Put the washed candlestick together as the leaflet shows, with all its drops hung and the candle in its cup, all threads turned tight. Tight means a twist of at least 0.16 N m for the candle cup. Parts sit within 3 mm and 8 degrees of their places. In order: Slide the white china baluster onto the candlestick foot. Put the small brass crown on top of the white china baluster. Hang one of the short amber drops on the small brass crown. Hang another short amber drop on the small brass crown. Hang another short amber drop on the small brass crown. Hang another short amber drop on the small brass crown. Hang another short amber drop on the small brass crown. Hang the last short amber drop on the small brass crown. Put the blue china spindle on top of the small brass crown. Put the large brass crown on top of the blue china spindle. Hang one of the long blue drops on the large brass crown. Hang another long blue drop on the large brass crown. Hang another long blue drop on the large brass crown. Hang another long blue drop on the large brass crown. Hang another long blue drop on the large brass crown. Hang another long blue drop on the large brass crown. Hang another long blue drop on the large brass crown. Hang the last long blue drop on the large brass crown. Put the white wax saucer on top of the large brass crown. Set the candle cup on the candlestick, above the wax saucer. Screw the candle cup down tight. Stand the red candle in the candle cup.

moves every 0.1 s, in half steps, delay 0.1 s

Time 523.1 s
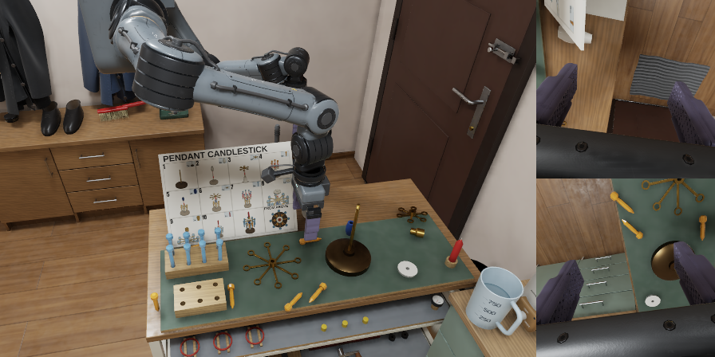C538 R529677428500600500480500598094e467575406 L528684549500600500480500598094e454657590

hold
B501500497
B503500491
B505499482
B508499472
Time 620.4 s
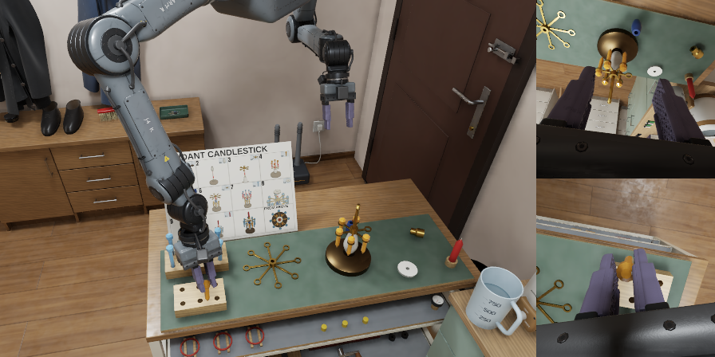C538 R475711408515596475414500450019e435574430 L561672525509591460598500521060e537634634

R619472522500518500500
R619476528502518501500
R620476531502518501500
R617478534500518500500
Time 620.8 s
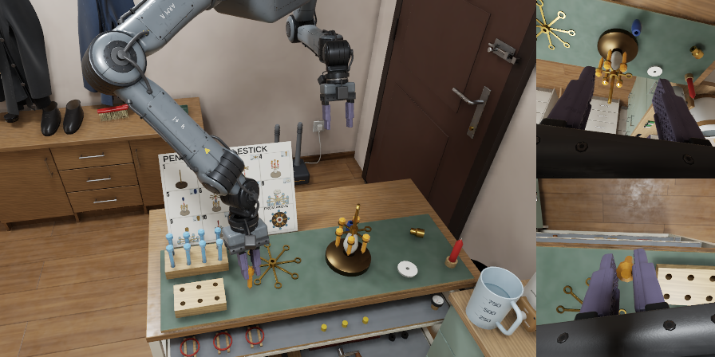C538 R501704413511596474407500462019e438584432 L561672525509591460598500521060e537634634

R615482540500520500500
R615486544500520500500
R615486544500518500500
R614488549500518500500
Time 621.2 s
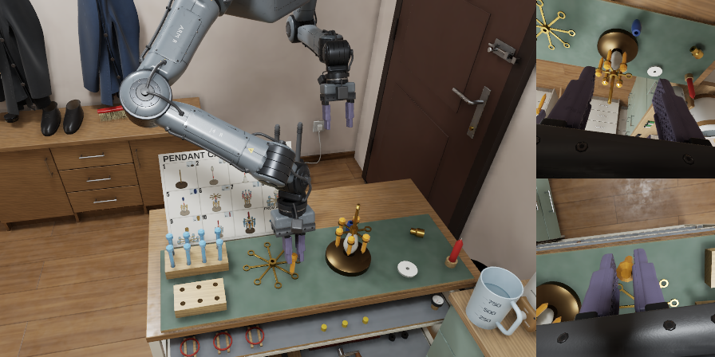C538 R530700422507596472402500478019e454611441 L561672525509591460598500521060e537634634

R611490552499520502500e611588559
R609492558499520502500e616578568
R607496564499518502500e616560568
R602500567497518500500e609542565
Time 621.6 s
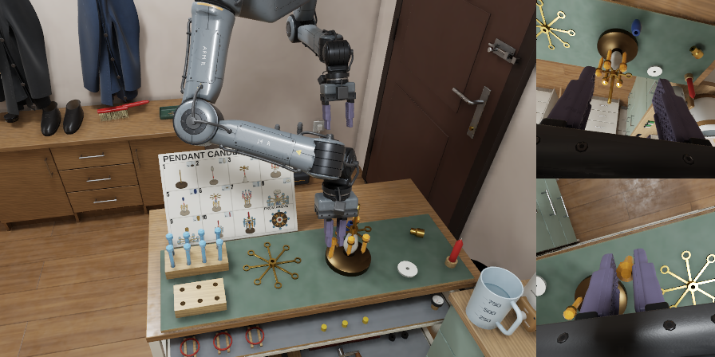C538 R552698432503596471400500491019e473625451 L561672525509591460598500521060e537634634

R599502575498518499500
R590508583498518499500
R578512589497516500500
R552518590498512499500
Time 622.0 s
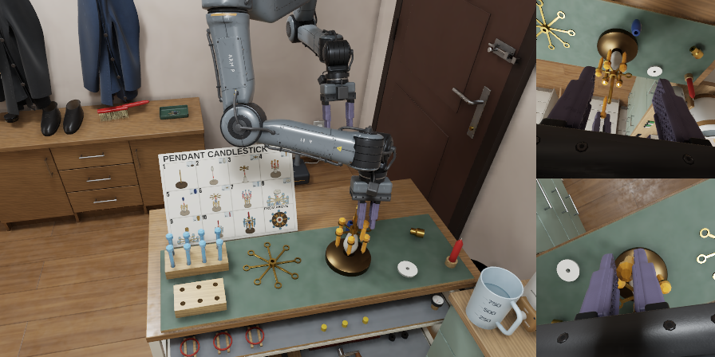C538 R574698448498595470400500505019e495631464 L561672525509591460598500521060e537634634

R529522585500508500500
R507524560500504500500
R499520537
R496510515
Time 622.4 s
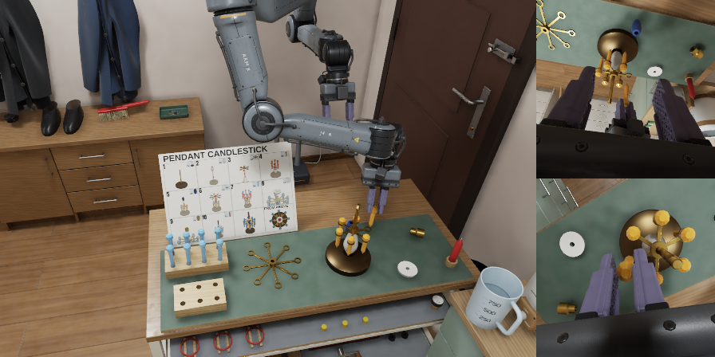C538 R582703466496595469401499511019e504632469 L561672525509591460598500521060e537634634

hold
hold
R500512500
R501526498501500498500
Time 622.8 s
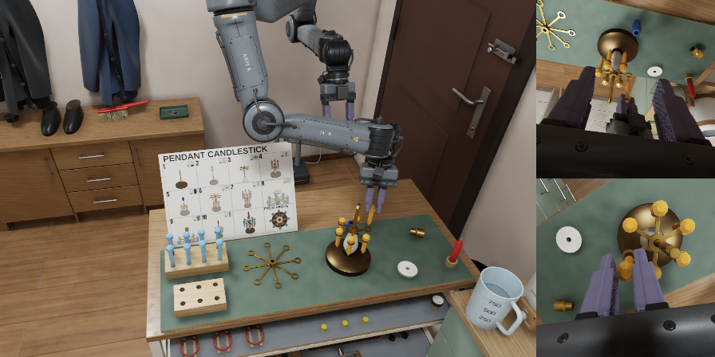C538 R582704468496595469401500511019e504632469 L561672525508591460598500521060e536634634

R500532497
R498536499
R500552503
R500562500
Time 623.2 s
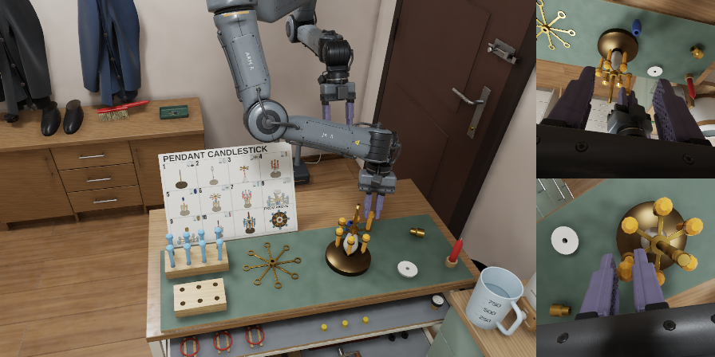C538 R582711468497595470401500511019e506630466 L561672525508591460598500521060e537634634

R500550497
R500530500
R500514500
R500504500
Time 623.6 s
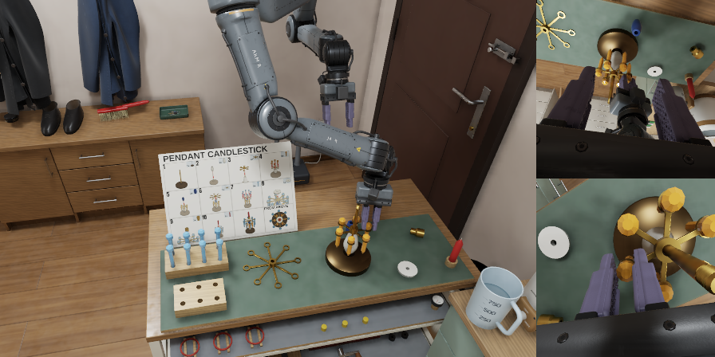C538 R582722468497595470401500511019e510628464 L561672525509591460598500521060e537634634

hold
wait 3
R500500500500500500515
hold
hold
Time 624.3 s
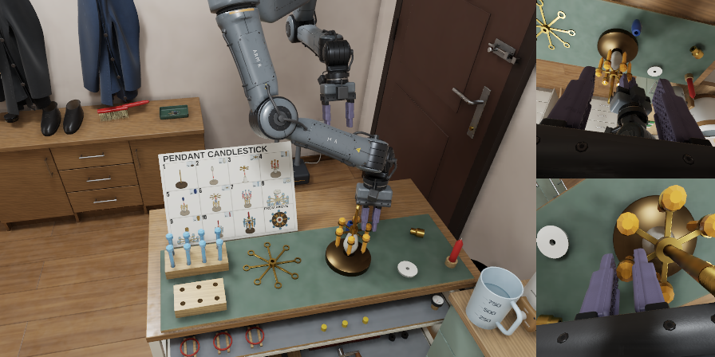C538 R582722468497595470401500511019e510628464 L561672525508591460598500521060e536634634

hold
hold
hold
R500490503
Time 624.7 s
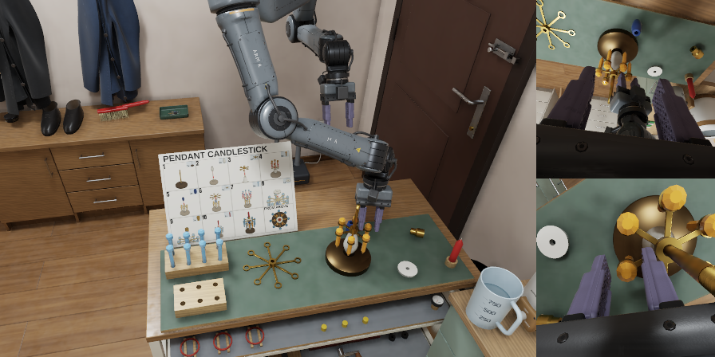C538 R582722468497595470401500511034e510628464 L561672525508591460598500521060e536634634

R501474508
R502458514500498500510
R500444520500496500500
R497446523502484501500
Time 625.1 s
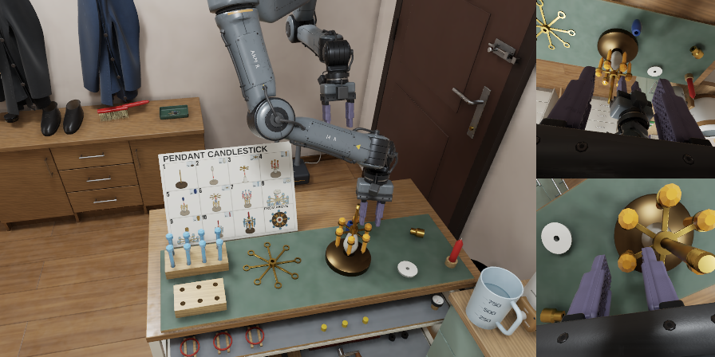C538 R582717469497595470401501511034e508629465 L561672525508591460598500521060e536634634

R493460525506464502500
R491474526506448502500
R488488529506438502500
R490496530504434501500
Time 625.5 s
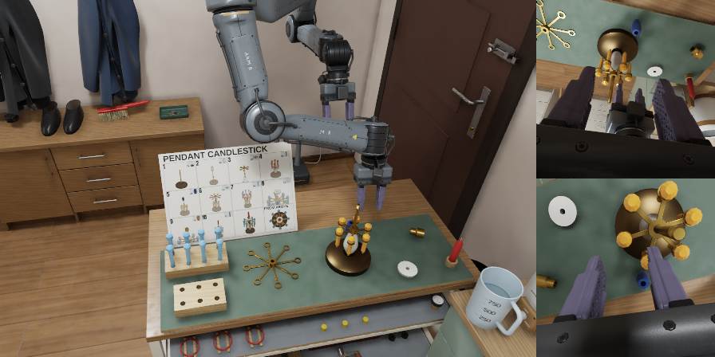C538 R581707475504596473401500486044e503630464 L561672525508591460598500521060e536634634

R485504529504432498500
R483512530502432497500
R481520531500432497500
R483528535498432496500
